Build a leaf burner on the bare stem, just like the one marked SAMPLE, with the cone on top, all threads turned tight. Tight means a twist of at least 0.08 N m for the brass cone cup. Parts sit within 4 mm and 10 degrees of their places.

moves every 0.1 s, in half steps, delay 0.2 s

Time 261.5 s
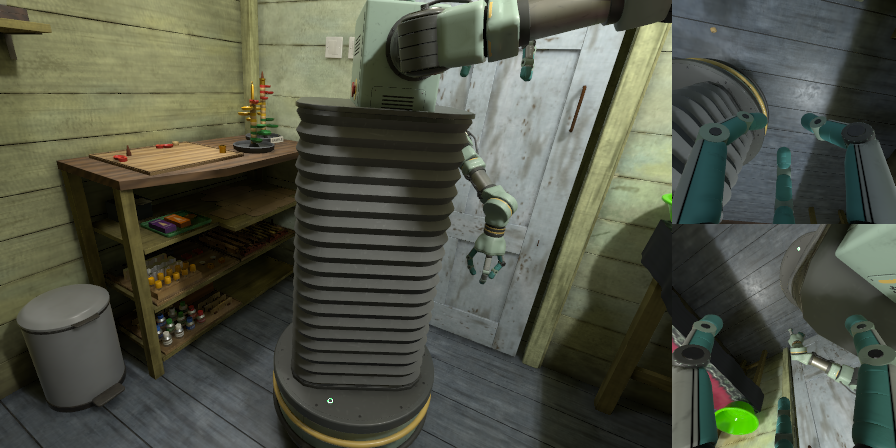C523 R588493448500600500499500600142t500418647i571541647m429541647e620461393 L629643494500600500599500515046t500531647i527485647m473484647e604546548

R496554502e501554496 L500552500e497552493
R497548501e501552496 L500548500e499550494
R497544501e499550494 L498544499e499548497
R497544501e499550494 L497544501e499548497
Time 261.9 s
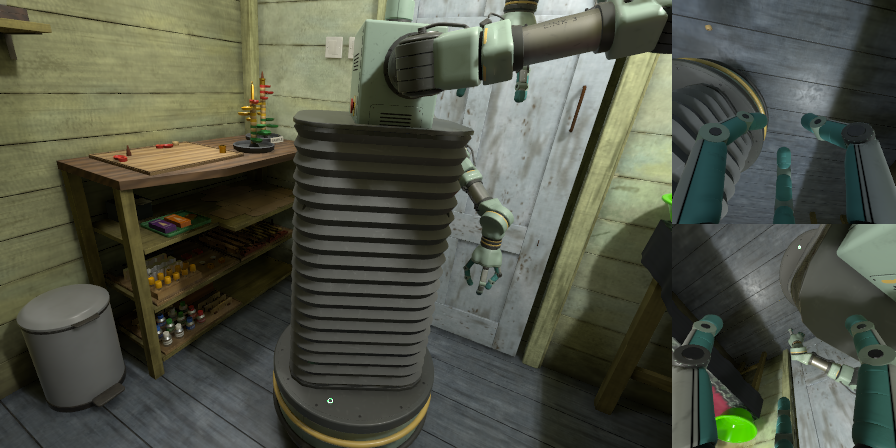C523 R588504448500600500499500600142t500418647i571541647m429541647e620471393 L628653494500600500599500515046t500531647i527485647m473484647e604556548

R496542502e498546496 L497542501e501546498
R496544502e498546496 L499542502e501546498
R496542502e498546496 L499542502e501546498
R497546501e499550494 L499544502e499548497
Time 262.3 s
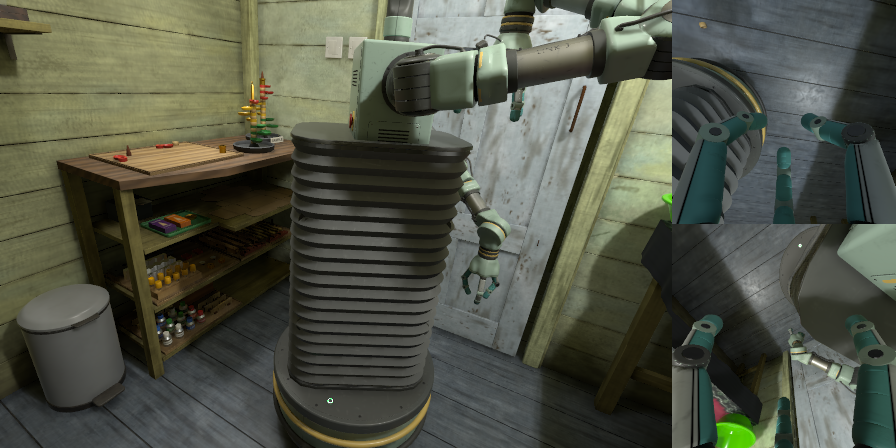C523 R588513448500600500499500600142t500418647i571541647m429541647e620480393 L628662494500600500599500515046t500531647i527485647m473484647e604564547

R497544501e499550494 L500544500e499548497
R497544501e498548496 L500544500e501548498
R497546501e498550496 L498546499e501548498
R497546501e498550496 L497546501e501548498
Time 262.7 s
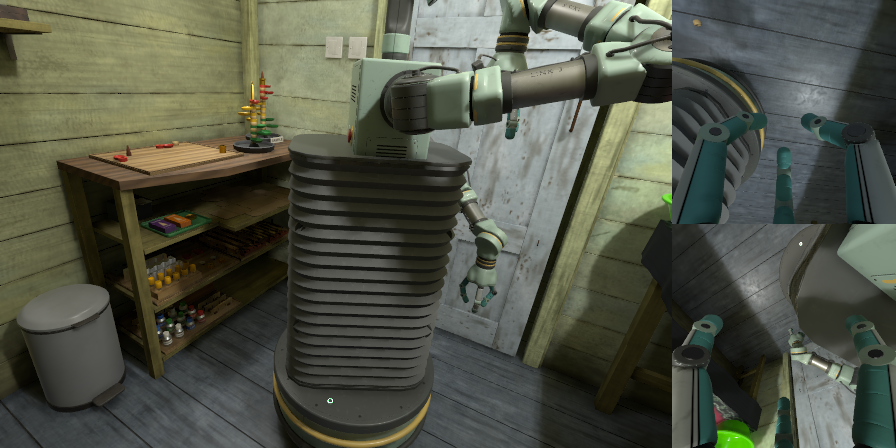C523 R588521448500600500499500600142t500418647i571541647m429541647e620488393 L629671494500600500599500515046t500531647i527485647m473484647e604573548

R497548501e499552497 L499548502e499550497
R496546502e499550497 L500546500e499550497
R498546503e499550497 L500544500e501550498
R498548503e498552496 L498546499e499550497
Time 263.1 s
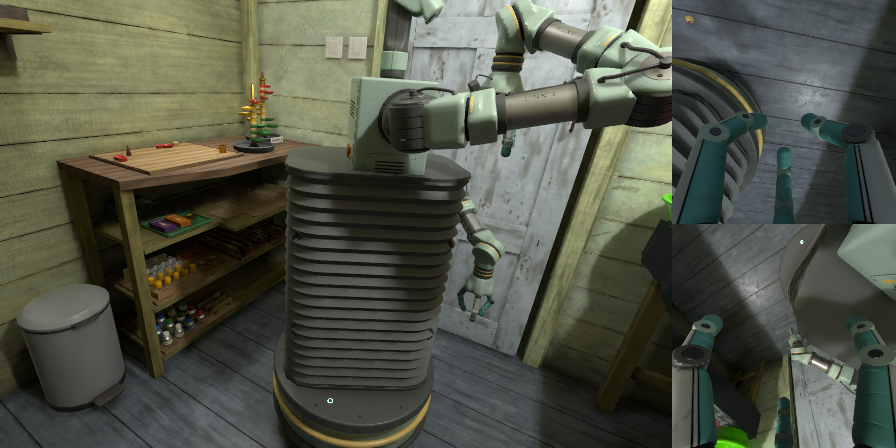C523 R588529448500600500499500600142t500418647i571541647m429541647e620497393 L628679494500600500599500515046t500531647i527485647m473484647e604582548

R497548501e499552494 L499546502e501550498
R497550501e499554494 L499550502e499552497
R497550501e499554494 L499550502e499552497
R497548501e499552497 L499548502e499552497
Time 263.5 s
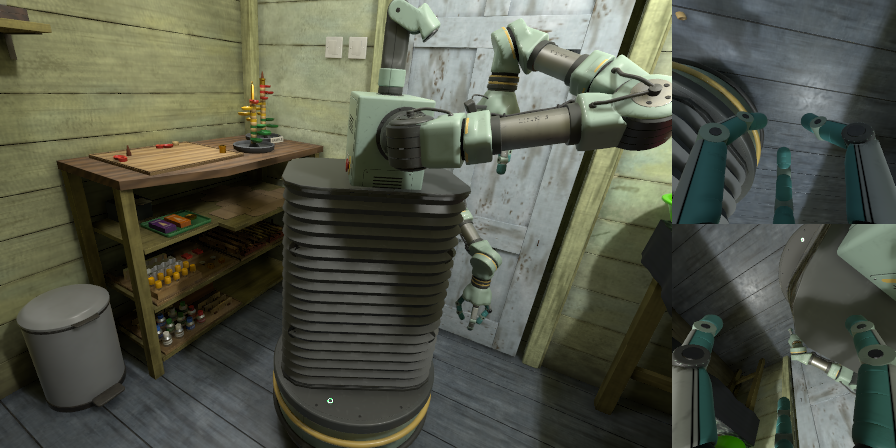C523 R588539448500600500499500600142t500418647i571541647m429541647e620507393 L629688494500600500599500515046t500531647i527485647m473484647e604591547

R497544501e498550496 L498544499e501548498
R497544501e498550496 L498544499e501550498
R497550501e499554497 L500548500e499552497
R497550501e499554497 L499550502e498552496
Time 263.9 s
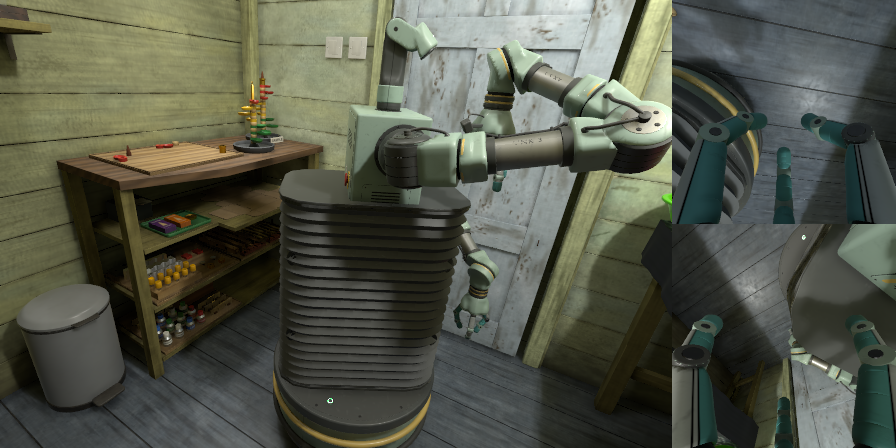C523 R588549448500600500499500600142t500418647i571541647m429541647e620516393 L628698494500600500599500515046t500531647i527485647m473484647e604601547

R499546502e499548497 L499546502e499548497
R498542503e498546496 L498542499e501546498
R496546502e499550497 L498546499e499550497
R497548501e499552497 L499546502e499550497
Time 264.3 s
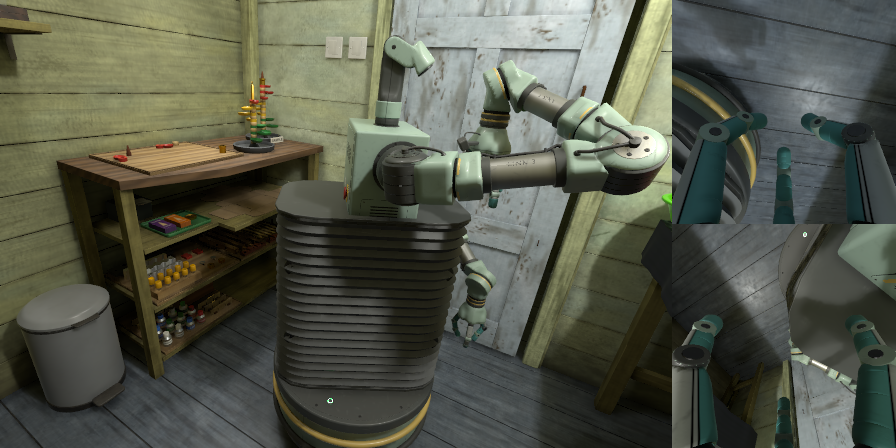C523 R588558448500600500499500600142t500418647i571541647m429541647e620525393 L628708494500600500599500515046t500531647i527485647m473484647e604610547

R497546501e499550497 L499544502e499548497
R497540501e498546496 L500540500e500544500
R497542501e498546496 L500542500e501546498
R497542501e498546496 L500542500e501548498
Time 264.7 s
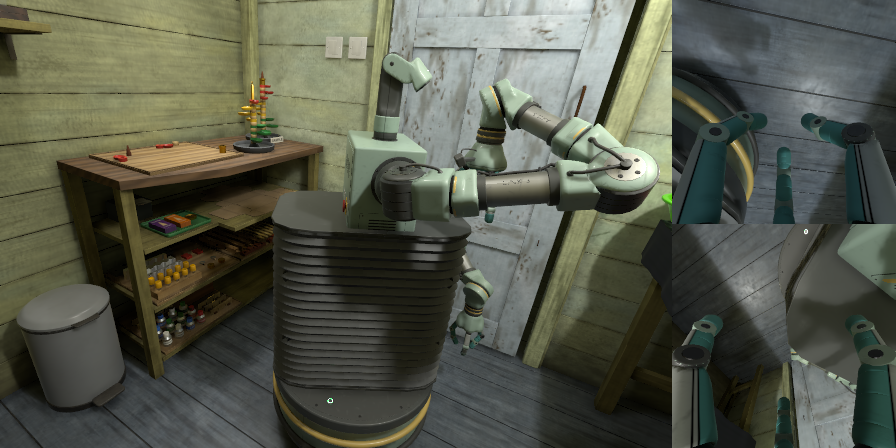C523 R588567448500600500499500600142t500418647i571541647m429541647e620534393 L628717494500600500599500515046t500531647i527485647m473484647e604619547

R499540502e498544496 L499540502e502546501
R499532502e496540495 L500532500e504542505
R497524501e498530496 L499524502e505532503
R497516501e498522496 L500516500e502522501
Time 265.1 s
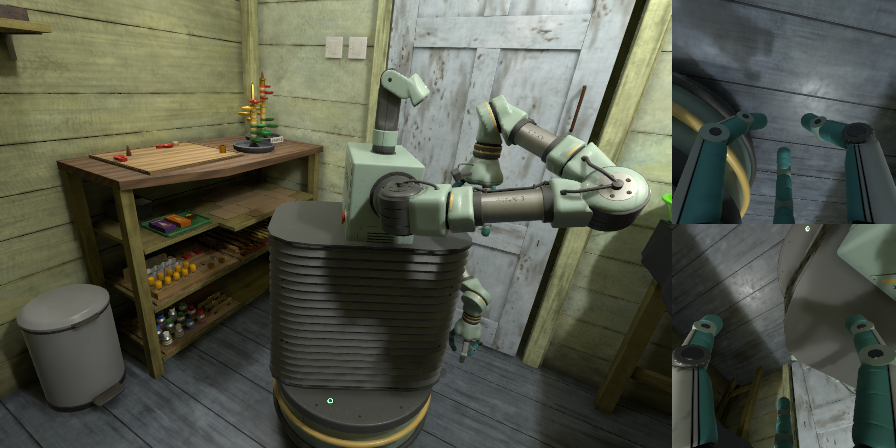C523 R588575448500600500498500600142t500418647i571541647m429541647e620542393 L628725494500600500599500515046t500531647i527485647m473484647e604627548

R497508501
hold
L497500501
hold
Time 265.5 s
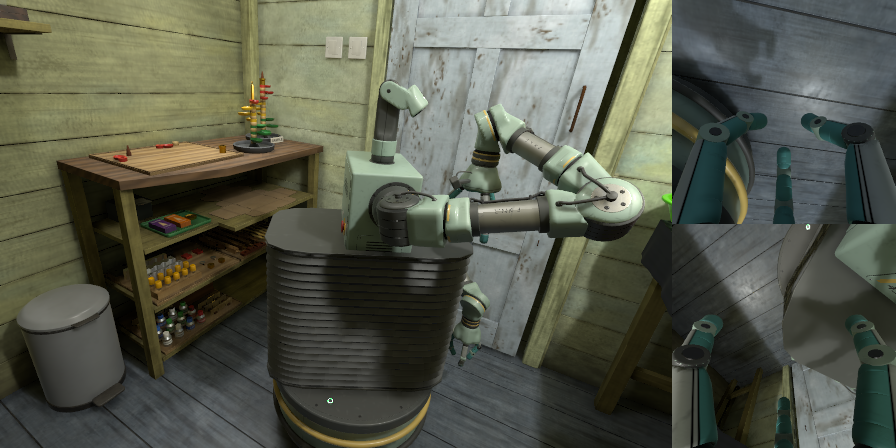C523 R588579448500600500499500600142t500418647i571541647m429541647e620546393 L629728494500600500599500515046t500531647i527485647m473484647e605632549

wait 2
L495504523
L487508549
L479516580500496500500
L474520595500494500500
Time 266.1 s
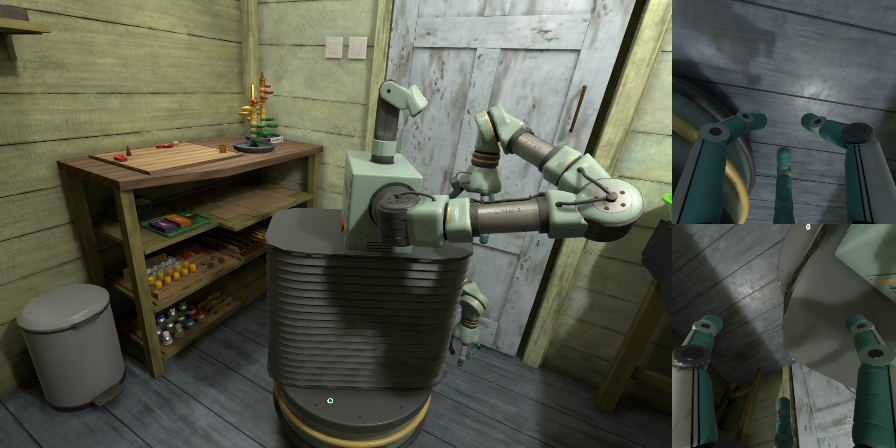C523 R588579448500600500499500600142t500418647i571541647m429541647e620547393 L628729495500600500599500515046t500531647i527485647m473484647e604632549

L467524610500492500500
L461528615500490500500
L453530615500488500500
L447532614500488500500
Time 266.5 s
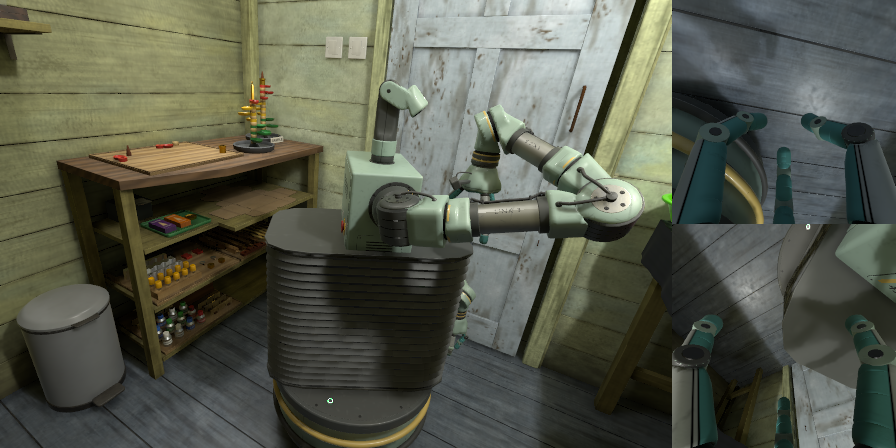C523 R588579448500600500499500600142t500418647i571541647m429541647e620547393 L624733512500600500598500518046t500531647i527485647m473484647e600632563

L441534609500488500500
L436536606500486500500
L430538600500486500500e438502562
L425538597500486500500e438502555
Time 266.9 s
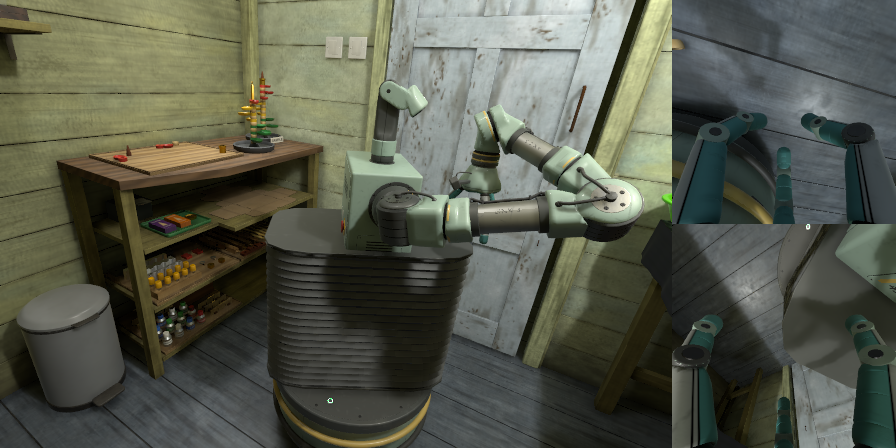C523 R588579448500600500499500600142t500418647i571541647m429541647e620547393 L613740535500600500596500527046t500531647i527485647m473484647e589633579

L418540590500488500500e435504548
L413542586500488500500e429506542
L407542580500488500500e429508535
L406542575501488498500e429508528
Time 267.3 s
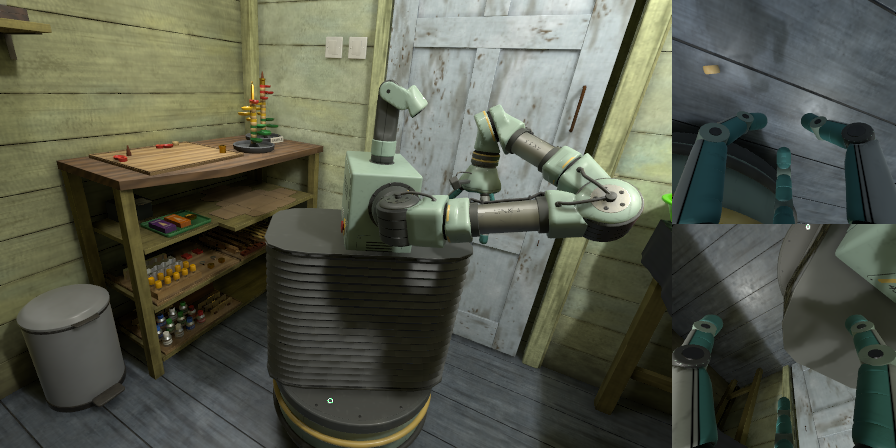C523 R588579448500600500499500600142t500418647i571541647m429541647e620547393 L599747553500600500594500535046t500531647i527485647m473484647e577634590

L407542569501490498500e434510521
L412540565500492500500e440510516
L425532553e450508510
L439524542e461506505
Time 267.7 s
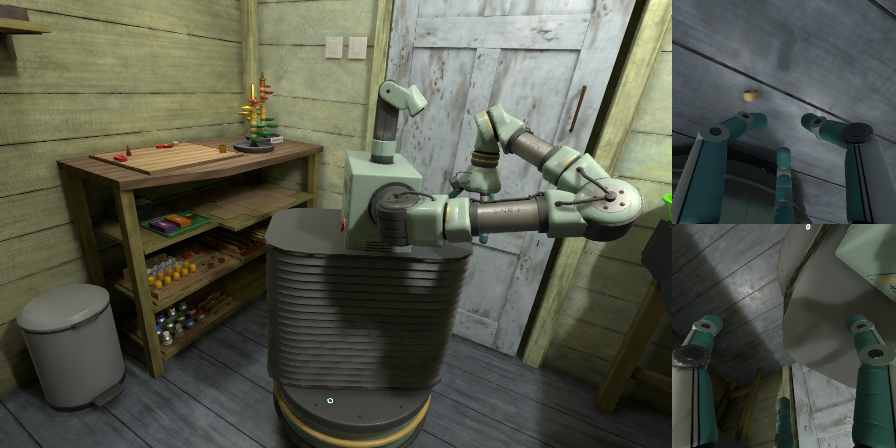C523 R588579449500600500499500600142t500418647i571541647m429541647e620547393 L584755565500600500591500541046t500531647i527485647m473484647e564635595

L466514523e477504502
Le491502499
L499498502
hold
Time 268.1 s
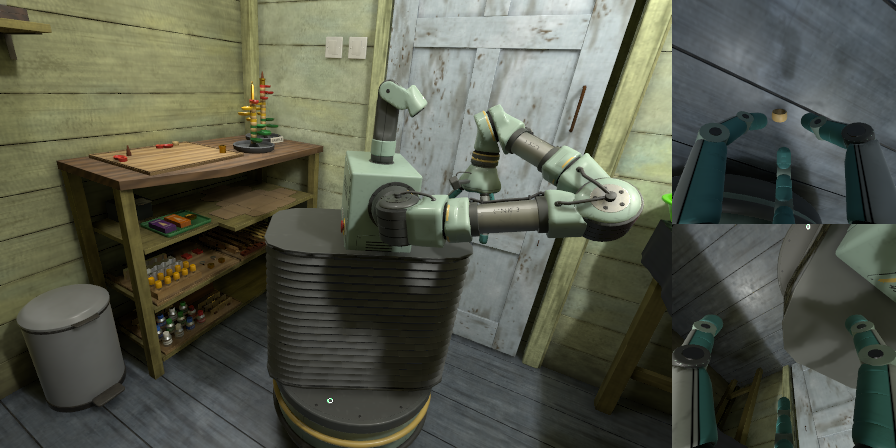C523 R588579449500600500499500600142t500418647i571541647m429541647e620547393 L572760574500600500590500543046t500531647i527485647m473484647e556637597

L498498499
hold
hold
L501498498
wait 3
L496514502499504497500
L495530504499510497500
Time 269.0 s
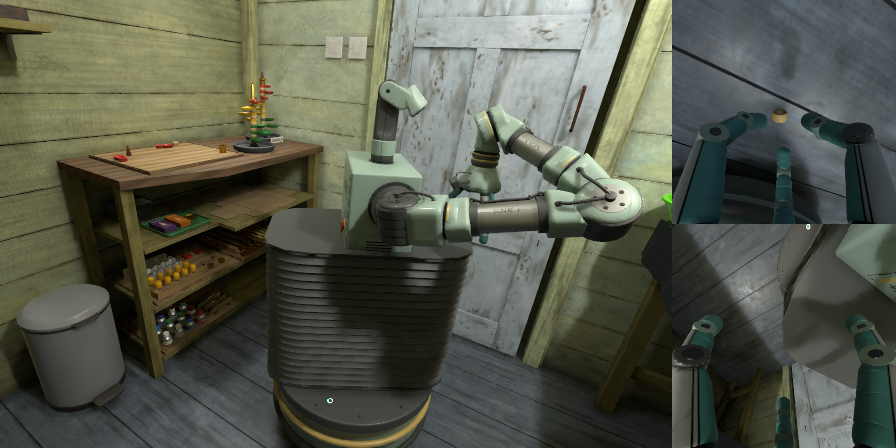C523 R588579449500600500499500600142t500418647i571541647m429541647e620547393 L572760574500600500591500543046t500531647i527485647m473484647e556637597

L492542505500512500500
L494544506500512500500
L495540504
L496536502
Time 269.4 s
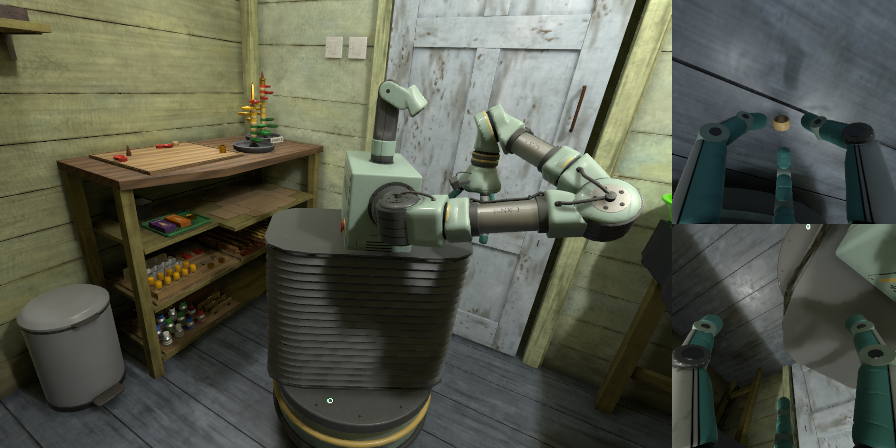C523 R588579449500600500499500600142t500418647i571541647m429541647e620547393 L572766574500600500593500537046t500531647i527485647m473484647e556640593

L501522506
L502508511
L503498517
L501496517
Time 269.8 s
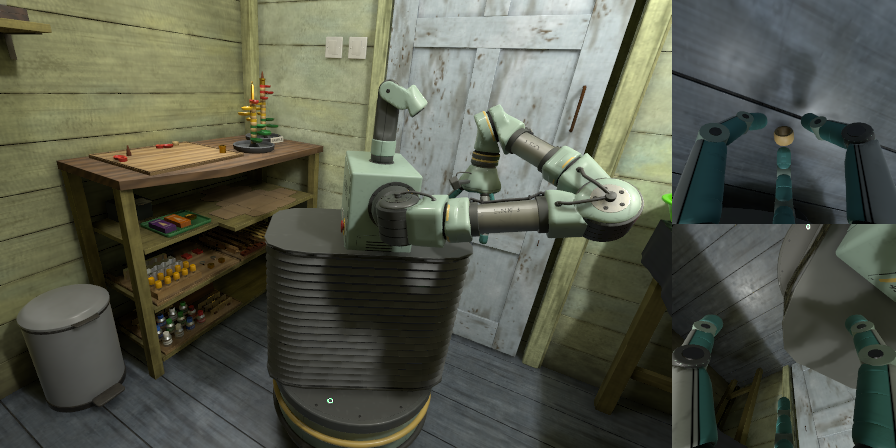C523 R588579449500600500499500600142t500418647i571541647m429541647e620547393 L571772575500600500594500535046t500531647i527485647m473484647e557645586

L502498516
L502498516
L503498517e516496498
L503496517
